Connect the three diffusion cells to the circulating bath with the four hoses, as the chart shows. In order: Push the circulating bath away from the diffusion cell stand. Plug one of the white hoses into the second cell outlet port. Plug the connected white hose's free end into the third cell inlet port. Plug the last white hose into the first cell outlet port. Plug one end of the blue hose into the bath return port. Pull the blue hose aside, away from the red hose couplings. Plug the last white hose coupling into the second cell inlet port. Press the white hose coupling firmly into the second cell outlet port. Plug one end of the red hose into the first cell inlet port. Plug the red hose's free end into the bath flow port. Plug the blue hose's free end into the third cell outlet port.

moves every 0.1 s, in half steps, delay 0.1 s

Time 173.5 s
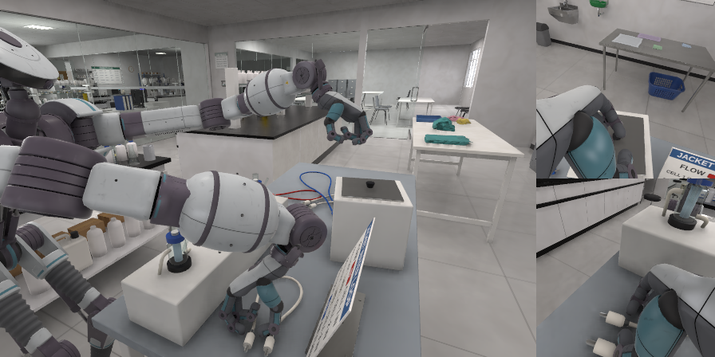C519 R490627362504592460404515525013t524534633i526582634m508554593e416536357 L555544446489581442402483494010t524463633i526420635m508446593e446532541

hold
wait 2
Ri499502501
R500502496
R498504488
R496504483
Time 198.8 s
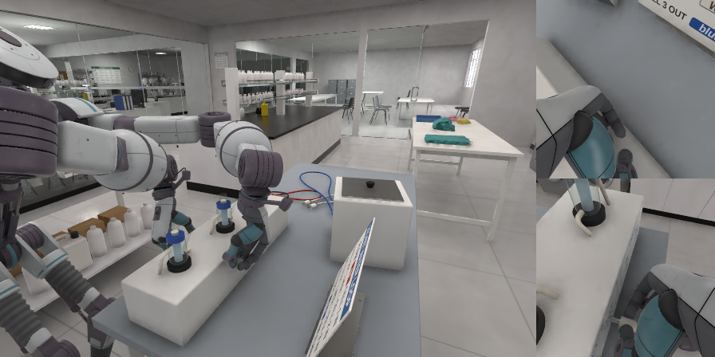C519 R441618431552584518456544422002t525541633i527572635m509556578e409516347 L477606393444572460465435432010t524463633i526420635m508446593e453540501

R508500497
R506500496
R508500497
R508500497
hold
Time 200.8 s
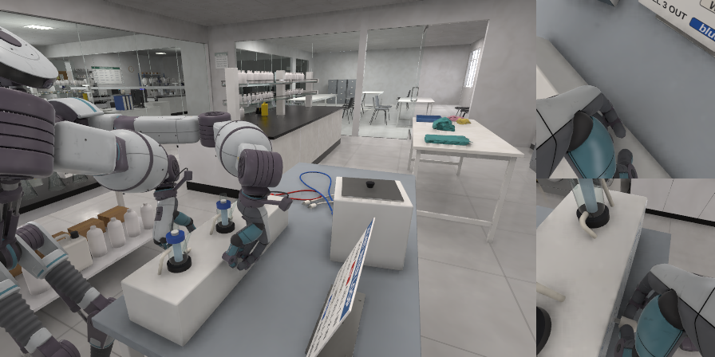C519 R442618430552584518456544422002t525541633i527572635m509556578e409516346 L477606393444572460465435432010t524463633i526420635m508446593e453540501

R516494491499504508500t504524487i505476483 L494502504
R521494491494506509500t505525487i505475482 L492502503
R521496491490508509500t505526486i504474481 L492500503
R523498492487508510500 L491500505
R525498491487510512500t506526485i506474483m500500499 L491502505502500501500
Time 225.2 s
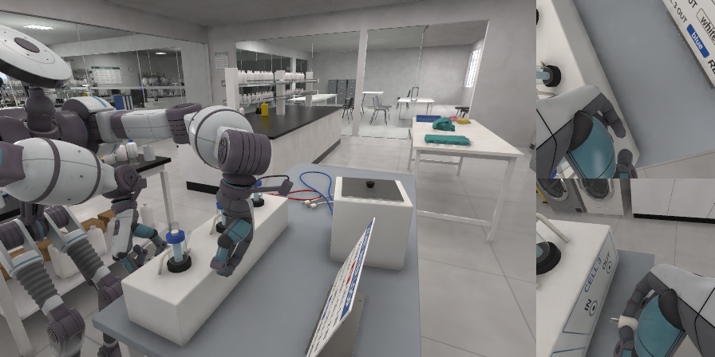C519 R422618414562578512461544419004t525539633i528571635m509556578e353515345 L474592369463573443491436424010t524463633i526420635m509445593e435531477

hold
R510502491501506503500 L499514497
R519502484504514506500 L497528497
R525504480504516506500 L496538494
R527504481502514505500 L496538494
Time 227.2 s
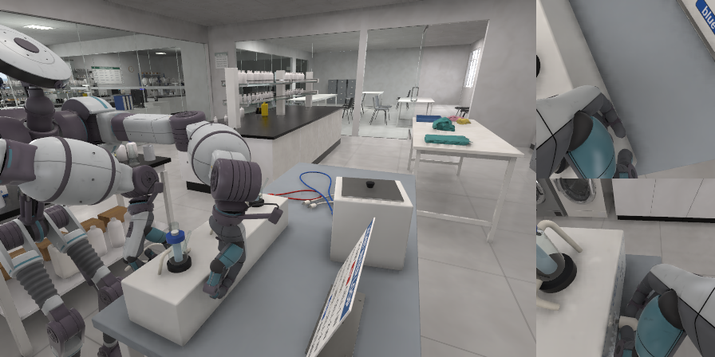C519 R431619407557582504446541427003t524540632i527571635m509556579e356516347 L470606369463573443491436424010t524463633i526420635m508446593e436538479

R521496491487508510500t506526487i505475485 L491500505
R523496490485510511500t505526487i506475484 L491500505
R523498492485508511500 L489500506
R523496492484506509500 L486500507
R523498492484506507500 L484500507
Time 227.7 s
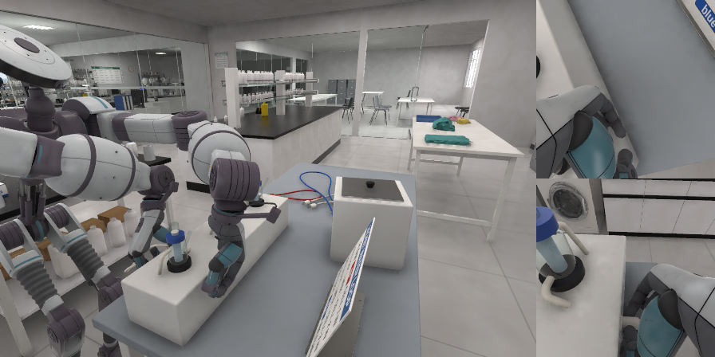C519 R433619405549587489437527427001t519542632i527571635m509555579e365515356 L469606369462573443490435424009t524463633i526420635m508447592e437537481

R521498491489504506500 L484500507m501498502e506490513
R521498491493502506500
Lm501497503
L486500507
R521498491498500499500
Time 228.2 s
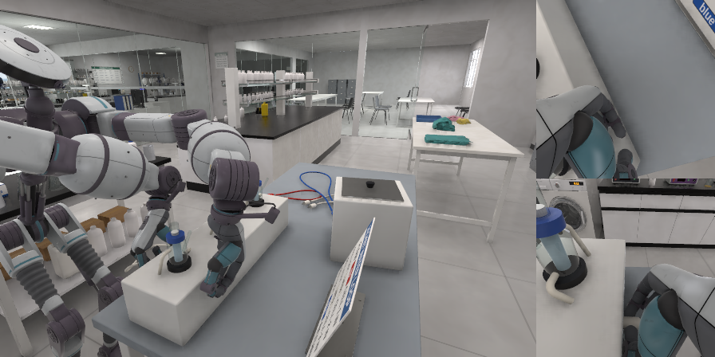C519 R433619405546587484435521427001t519542631i527572635m509555579e368514359 L469605369461573444488435425009t524463633i526420635m507447592e437537481

Lm502497504
hold
R518498492t506518491i504480488 L491500507m502496504
R508498497t502506498i501492497 L507494498
R497498501t500499500i500499500 L523484490
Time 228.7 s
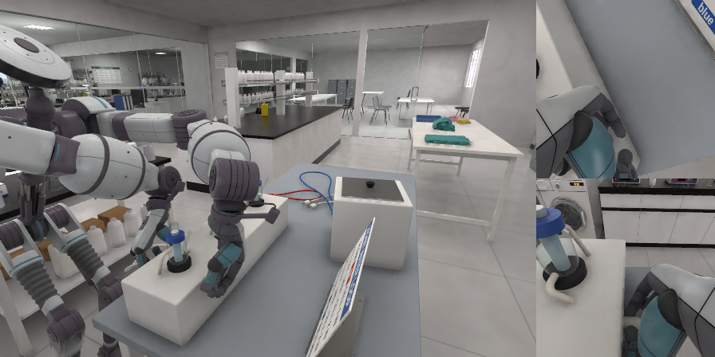C519 R433619405547587484436521426001t519542631i527572635m509555579e368514359 L469605369460572444488435425010t524463633i526420635m508446593e437537481

R494498504i499500500 L525460491
R493500506i500500499 L516442493m500501499
Rt500500499i500500499 L505442498m499502498
R496500505t500497499i500502499 L500456500m499502498
Rt501493501i499508499m500499504 L500478500
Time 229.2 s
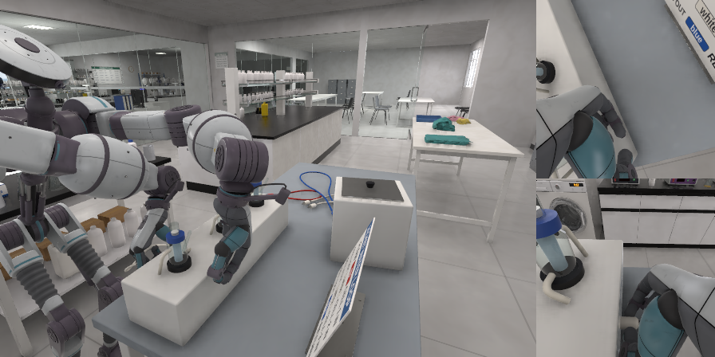C519 R432618406546587484435520426005t519539631i526575636m509555579e368514359 L473593367462573443491436424010t524463633i526420635m508445594e434531476

Rt504489502i499512499m500500507 Lm500501499
Ri499511499m500500507 L503500499
Rt504497501i500505500m500500508
R498496499i500501500m500500507 L500494500t500502500i499498500
R492478499t503501500m500500505 L497472501t500505500i499495500
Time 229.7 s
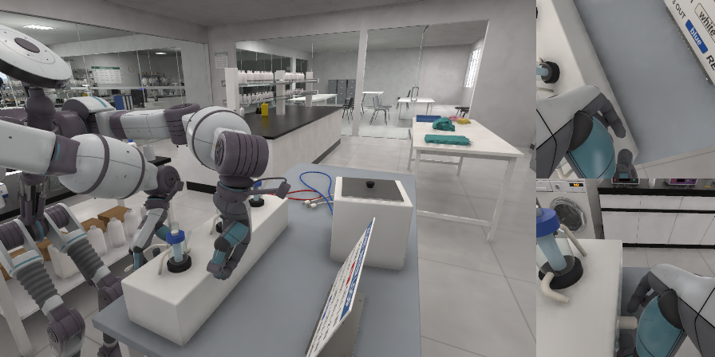C519 R432618406546587484436520426020t522530633i526587635m509554590e368514359 L473592367463573443491436424010t524464633i526420635m508446593e434531476

R486454499i500499500 L499446504t500506500i499494500
R479428498m500500501e472452489 L498422521500502496500
R475412497e466444489 L498412542497504492500
R480402496e461438489 L499412568494508487500
R487400501e464440494 L498426587494512483500
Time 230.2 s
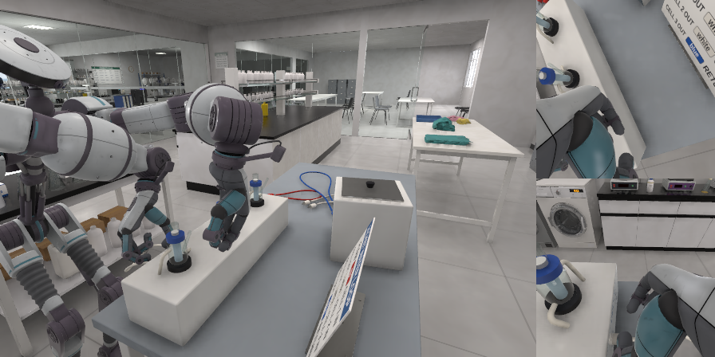C519 R427600405547587484436521426019t525531633i526586635m509555592e360502356 L473574375465574442485435425019t524469633i525414635m508446593e438519488

R494398500e465442497 L498440598493514480500
R498398499e468446500 L496450602493514480500
R501398498e469448503 L496452604495514481500
R500400500e472452506 L496452604497512480500
R500410500e474456507 L496454604497512480500
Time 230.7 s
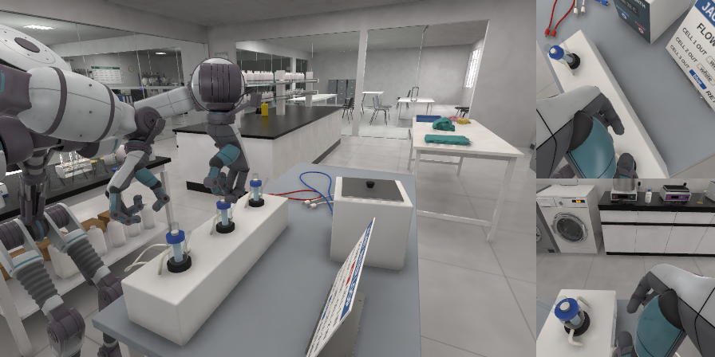C519 R426575405546587484435521426019t525531633i526586635m509555592e353491356 L472561398472576442466435431019t524469633i525414635m508446593e444510516

R500422500 L494454603497514480500e494470618
R500442500 L496458604497514480500e489474616
R502460501 L497460606499514480500e483476614
R503480499 L496466608499512480500
L496470608499512480500
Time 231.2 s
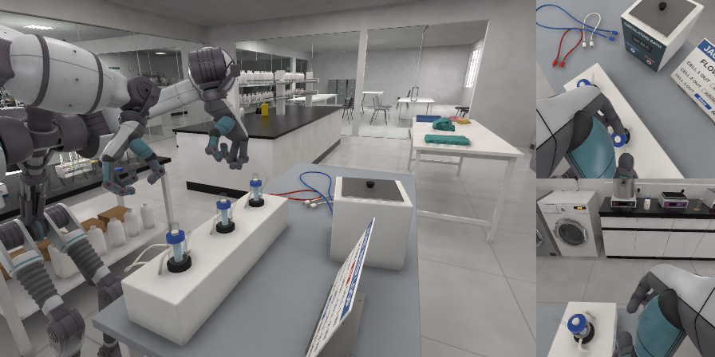C519 R426559405546587484435521426019t525531633i526586635m509555592e347482357 L471550426481579442447442438019t524469633i525414635m508446593e442502548

R500500500 L495478610499512480500
L495482612500512478500
L495488612500512478500e461514616
L495492612502512479500e455516614
L495494612502512479500e452526612
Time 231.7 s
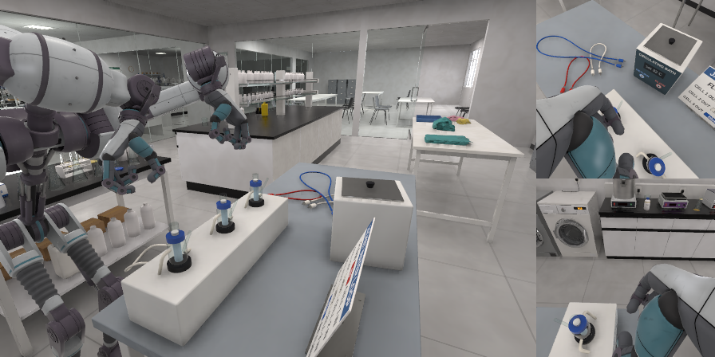C519 R426559405546587484435521426019t525531633i526586635m509555592e347482357 L470545455491582443430454445019t524469633i525414635m508446593e434504579

L495496612502512479500e449538609
L495496612502512477500e442544608
L495496612504510478500e438546602
L496496604502508484500e442554587
L496496591503506488500e447554576
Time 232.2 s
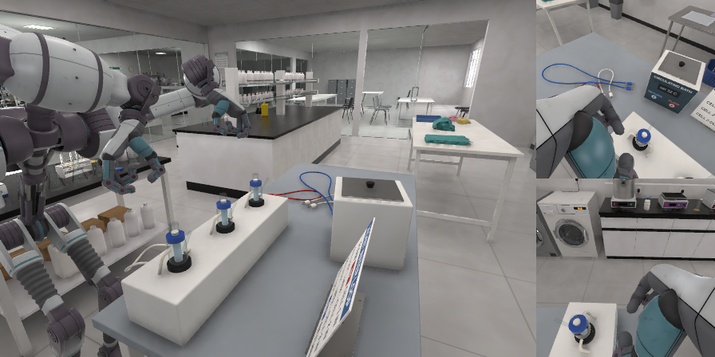C519 R426559405546587484435521426019t525531633i526586635m509555592e347481357 L469544484502583445417470452019t524469633i525414635m508446593e419514608

L499500568e460542553
L499498547e472524534
L499500523
hold
hold
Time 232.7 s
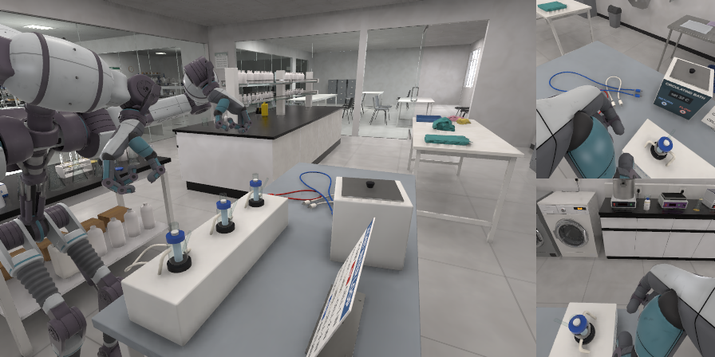C519 R426559405546587484435521427019t525531633i526586635m509555592e347481357 L468543498504584445415474454019t524469633i525414635m508446593e410523620

L501500498
hold
B500501500
B501503499
B501506498
B501509498
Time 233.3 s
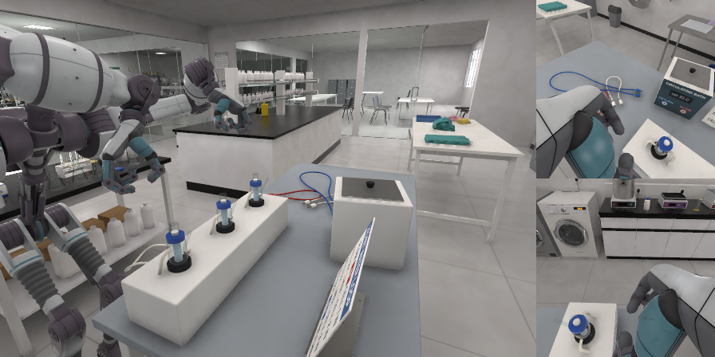C519 R426559405546587484435521427019t525531633i526586635m509555592e347481358 L468543498504584446415474454019t524469633i525414635m508446593e411523621

B502511498
B503514497
B503516496
B503518495
B503520495
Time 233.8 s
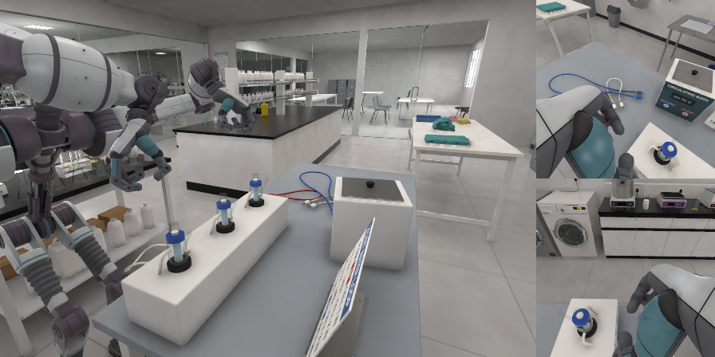C519 R429559409546587483435521427019t525531633i526586635m509555592e349481362 L472543501503584446415474455019t524469633i525414635m508446593e415523624

B504523494
B504525494
B505527493
B505529493
B505531493
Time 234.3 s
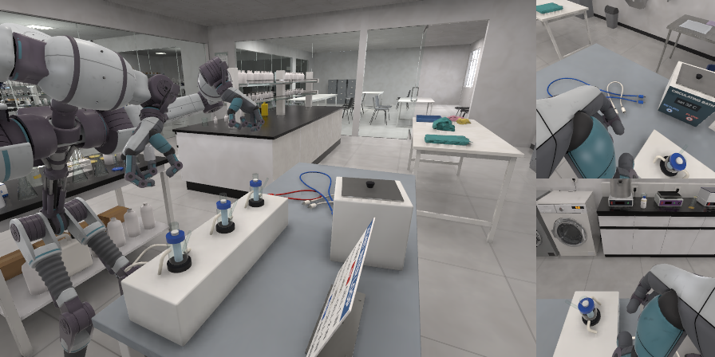C519 R435559417546587482433521429019t525531633i526586635m509555592e355481372 L481543508502584446414474457019t524469633i525414635m508446593e428523633

B505532492
B506534492
B507535491
B507536491
B507538491
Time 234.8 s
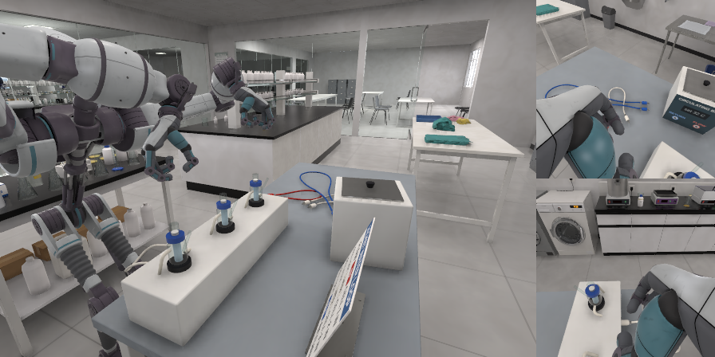C519 R443559426545587481431521431019t525531633i526586635m509555592e362481385 L492543516500584445412474459019t524469633i525414635m508446593e443523643

B506539491
B507540490
B507540490
B507541490
B507541490
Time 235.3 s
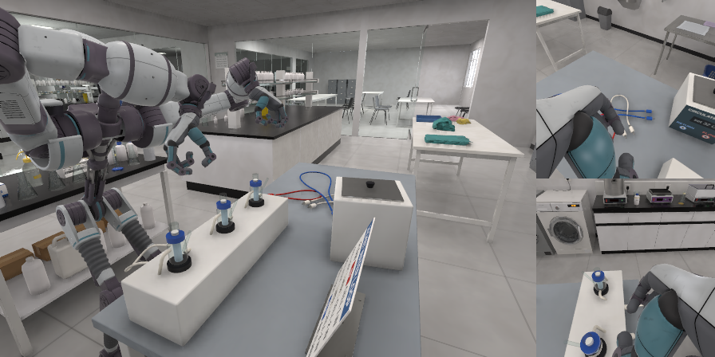C519 R454559438544587479428521433019t525531633i526586635m509555592e371481399 L505543526498584445411474462019t524469633i525414635m508446593e461523655

B508542489
B508542490
B507542490
B507542490
B507541489
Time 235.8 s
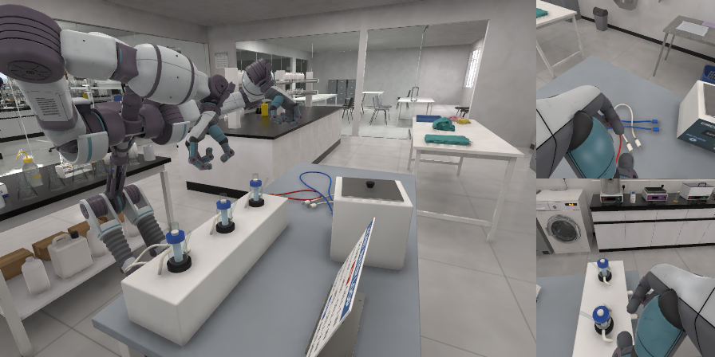C519 R465559449544587478426521436019t525531633i526586635m509555592e381481414 L519544536496584446410474466019t524469633i525414635m508446593e480523666

B507541490
B507540490
B507539490
B507538491
B507538491
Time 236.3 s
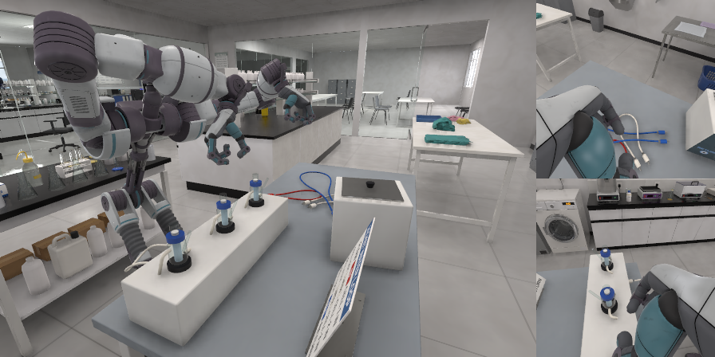C519 R475559459543587476424521439019t525531633i526586635m509555592e389481425 L532543543494584446409474469019t524469633i525414635m508446593e495523674

B507537491
B506535491
B506533492
B505531492
B505530493
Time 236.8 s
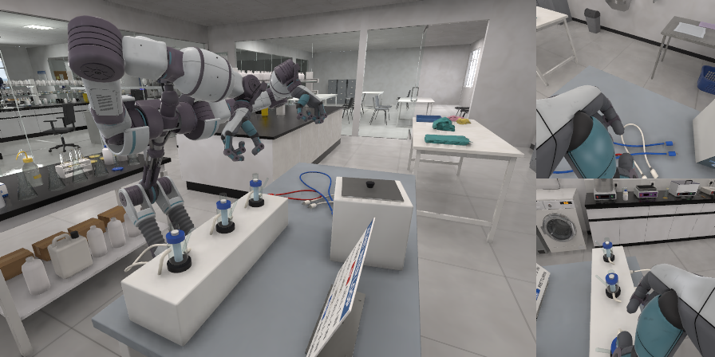C519 R485559468542587475422521441019t525531633i526586635m509555592e398481437 L545544551493584446408474472019t524469633i525414635m508446593e513523682

B505528493
B505526494
B504524494
B504522495
B503520495
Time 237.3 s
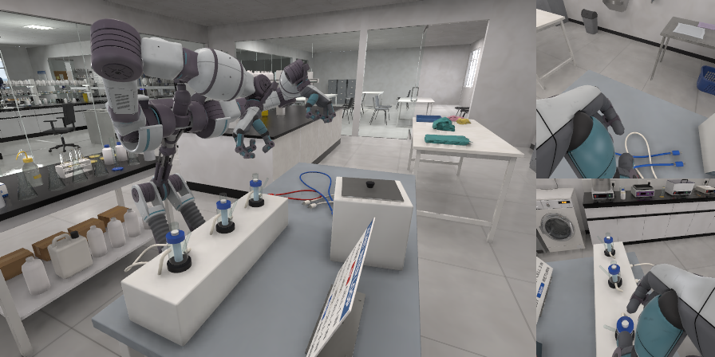C519 R493559475541587474420521443019t525531633i526586635m509555592e405481446 L555544556491584446407474474019t524469633i525414635m508446593e526523688

B503518496
B503515496
B502513497
B501510497
B501508498
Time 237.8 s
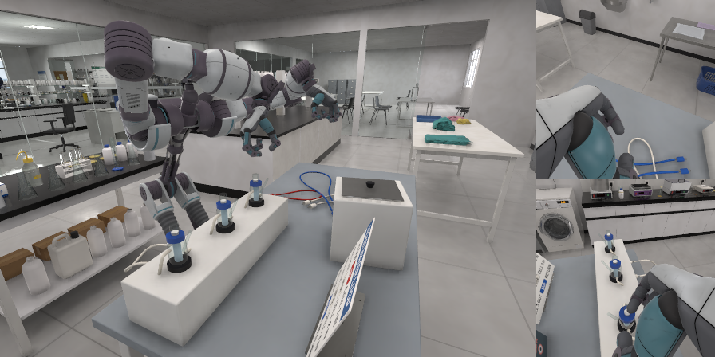C519 R499559480541587473420521444019t525531633i526586635m509555592e410481452 L562544560490584446407474475019t524469633i525414635m508446593e535523693

B501505499
hold
hold
hold
hold
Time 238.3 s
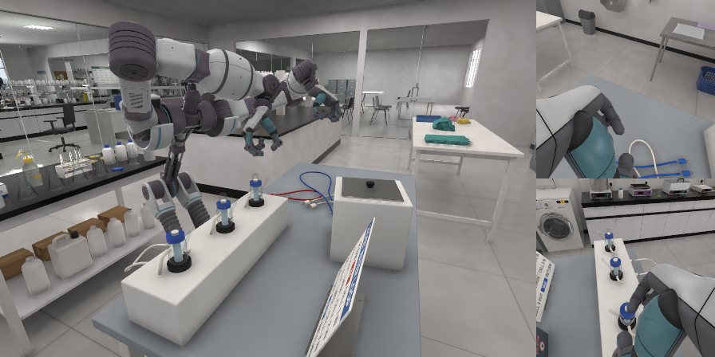C519 R500559480541587473419521444019t525531633i526586635m509555592e411481453 L563543560490584446407474476019t524469633i525414635m508446593e536523693

hold
hold
L500516494500508500500
L497532486502518501500
L497548480502528501500
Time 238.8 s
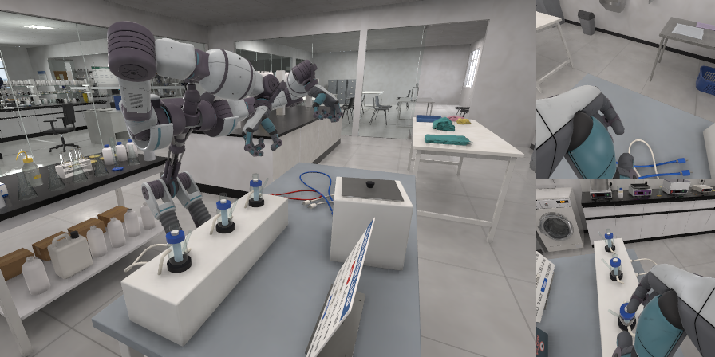C519 R500559480541587473419521444019t525531633i526586635m509555592e411481453 L563544560489584447406474478019t524469633i525414635m508446593e536524693

L497558475502534501500
L498564473500538500500
L496566473498540499500
L494564472498538499500
L494564472497538497500e502514501
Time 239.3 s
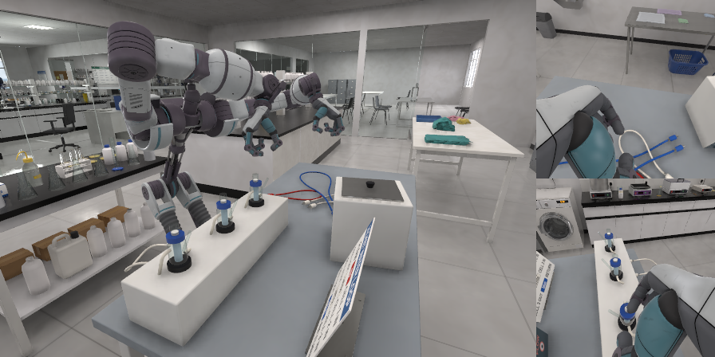C519 R500559480541587473419521444019t525531633i526586635m509555592e411481453 L561561553472585455404474510019t524469633i525414635m508446593e537530693

L494564472495538496500e502510494
L494566472495538496500
L494568472495538496500
L494566472493538495500
L492566471492538493500
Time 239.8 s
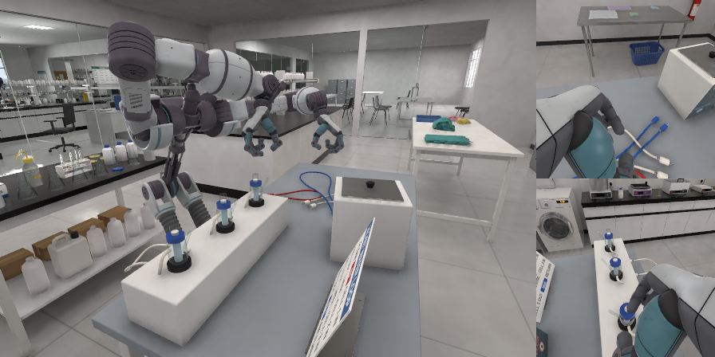C519 R500559480541587473419521444019t525531633i526586635m509555592e411481453 L559576547462585463411477540019t524469633i525414635m508446593e538532692

L492566471492536493500
L492566471490536492500
L492566471490536492500e513514477
L494564472488536491500e513512477
L492564471487536490500e514516475
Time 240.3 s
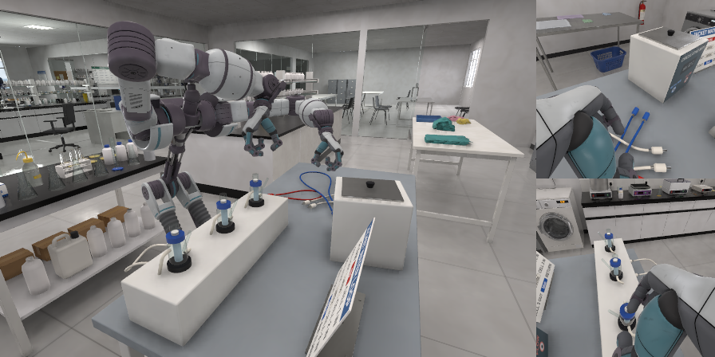C519 R500558480541587473419521444019t525531633i526586635m509555592e411481453 L557595539456586473430487571019t524469633i525414635m508446593e542537685

L492562476488532491500
L494552478490526492500
L494538483490520494500
L495528490493514495500
L498514495
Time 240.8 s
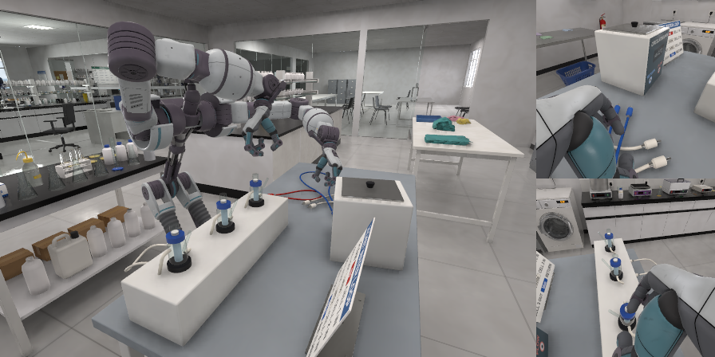C519 R500559480541587473419521445019t525531633i526586635m509555592e411482453 L555608533456586476449498586019t524469633i525414635m508446593e545541680

L499504497498502499500
L500500500
hold
L498500499t500498500i500502500
L484510496500498500500t500498499i500502499
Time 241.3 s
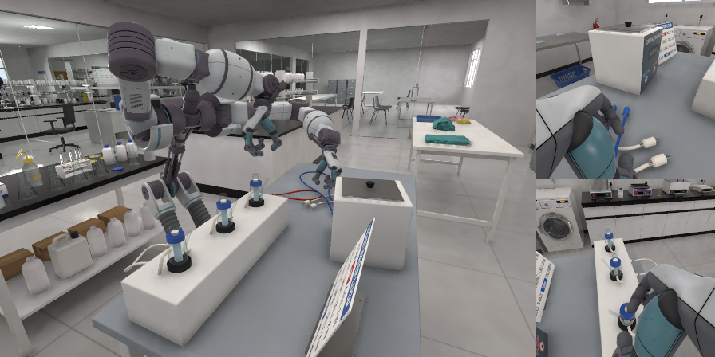C519 R500559480541587473419521444019t525531633i526586635m509555592e411482453 L555610533456587475451500587019t524469633i525414635m508446593e545542679

L467522491500496500500t501493498i501507498m500500497
L455532489500492500500t500498500i500502500m500501500
L451538489500492500500t501497499i501504499m500500499
L462542492500494500500t500503501i500498501m500500502e504504489
L476540495t500501501
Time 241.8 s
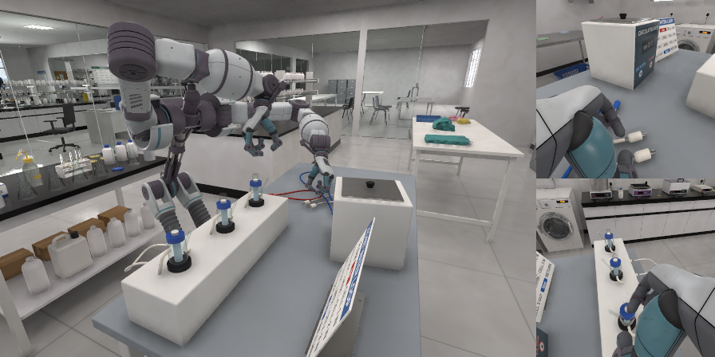C519 R499559480541587473419521445019t525531633i526586635m509555592e411481453 L545618530458587473447500585012t525465632i526419634m509446592e546544678

L490532498
L497526501
hold
L500504500
hold
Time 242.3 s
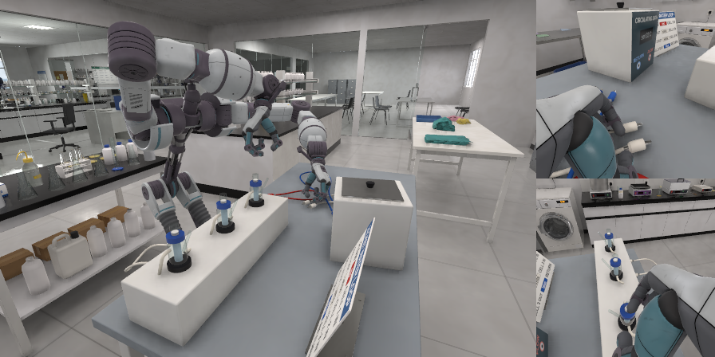C519 R500559480541587473419521444019t525531633i526586635m509555592e411481453 L543623530458587473447500585014t524466634i526417635m508446593e546545677

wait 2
L499504497500498500500
L500508496
L499510497500498500500
L500510500
L500510500
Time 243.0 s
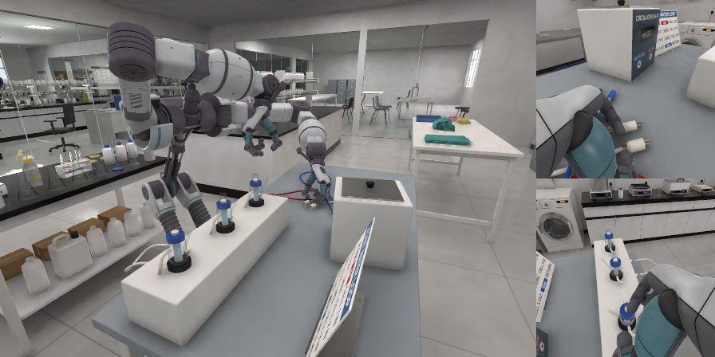C519 R500559480541587473419521444019t525531633i526586635m509555592e411481453 L543625529458586473445500584014t524466634i526417635m508446593e547546676

L500510500
L500510500
L500510500
L500498500
Lt499501500i499500501
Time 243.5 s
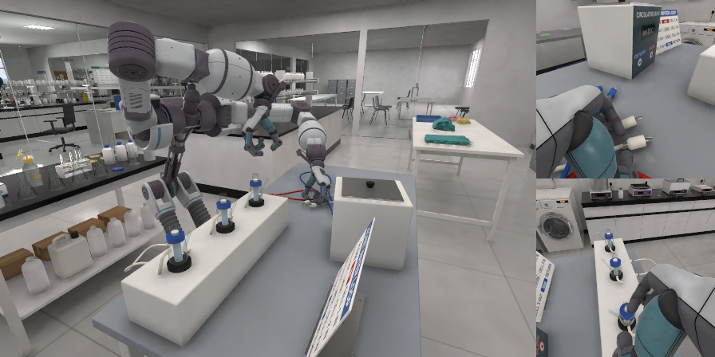C519 R499559480541587473419521444019t525531633i526586635m509555592e411481453 L543626530458586472445500584014t525466633i526417635m508446593e547547676

hold
hold
hold
hold
L498500499
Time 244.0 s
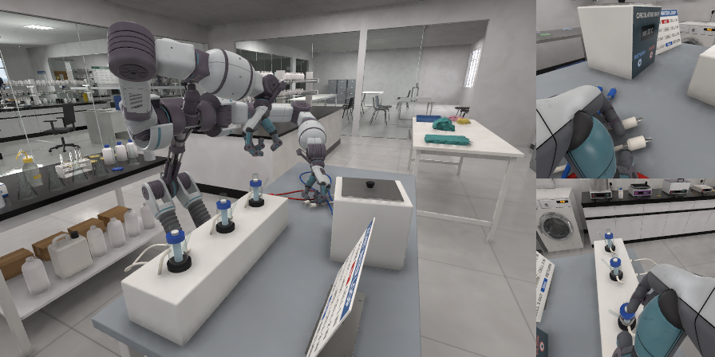C519 R500559480541587473419521444019t525531633i526586635m509555592e411481453 L543626529458586472445500584015t524467634i526417636m509446593e547546676

L497500497
L491500494i499500500
L488500493i499500499
L485500490i500500499
L485502490
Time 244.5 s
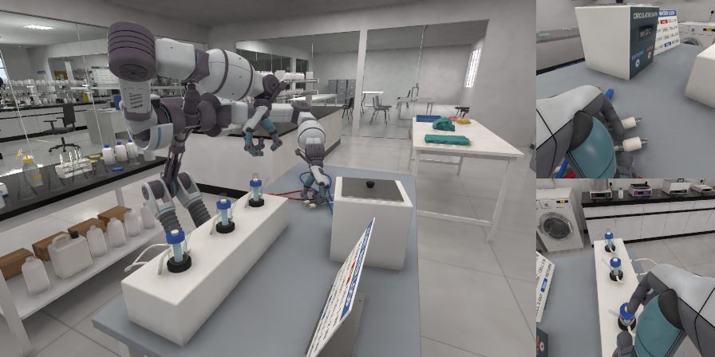C519 R500559480541587473419521444019t525531633i526586635m509555592e411481453 L541626528458586472445500584015t524467634i526418635m509446593e547547675

L487502490
L490502494
hold
L496502499
hold
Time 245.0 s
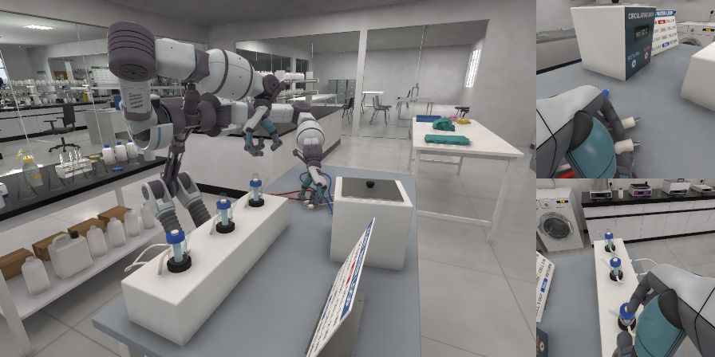C519 R500559480541587473419521444019t525531633i526586635m509555592e411481453 L539626527458587472445500584015t524467634i526418635m509446593e547547674

Li499499501
hold
hold
L496498505502504501500
L494494510502508501500
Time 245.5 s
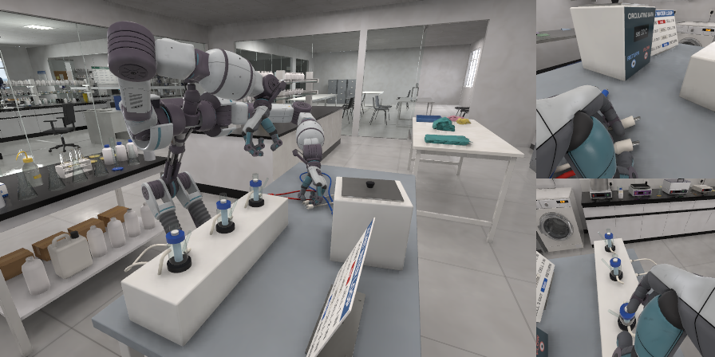C519 R500559480541587473419521444019t525531633i526586635m509555592e411481453 L539626527458586472446500584015t524467634i525417635m509446593e547547674

L490494515500510500500
L488498519500512500500i500501500
L487500521500514500500
L487502521500512500500
L489506517500510500500t500499500
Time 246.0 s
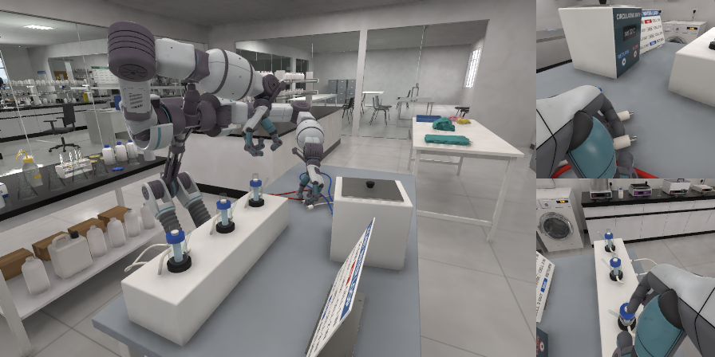C519 R500559480541587473419521444019t525531633i526586635m509555592e411481453 L535625532456587478455500589015t524467634i526417636m509446593e546547678

L490510513500510500500e499496504
L495512507
L499514504
Lt500502501
Lt499503502
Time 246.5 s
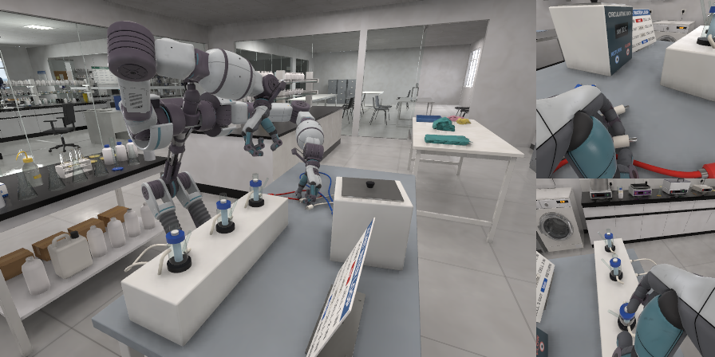C519 R499559480541587473419521444019t525531633i526586635m509555592e411481453 L534627534455587480459500591012t525464632i526417636m509446593e546546678

hold
Lt498505503
Lt498502502i500502499
L501508498500506500500t499498502i501505500
L503506499500510500500i501505500
